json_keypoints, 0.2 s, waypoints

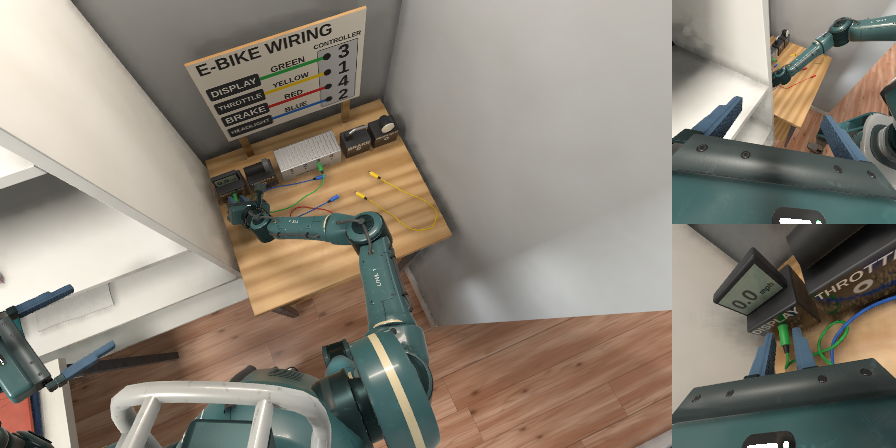R 634 -25 867, 77 31 -56, 0 -88 -48, 24. L 336 212 1252, 34 -75 -56, -94 -33 -13, 110. Base. Camera 159 -172 1836, 29 -10 -95, -37 -93 -1
{"right": {"points": [541.7, -61.6, 933.9, 634.0, -5.4, 877.4, 634.1, -44.2, 856.2]}, "left": {"points": [294.9, 302.5, 1319.5, 275.1, 190.9, 1243.6, 396.7, 233.7, 1260.2]}, "base": [0.0, 0.0, 0.000]}

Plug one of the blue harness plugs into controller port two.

{"right": {"points": [537.5, -61.8, 942.2, 630.0, -6.1, 885.2, 629.8, -45.1, 864.2]}, "left": {"points": [295.0, 302.5, 1319.4, 275.1, 190.9, 1243.5, 396.8, 233.7, 1260.0]}}
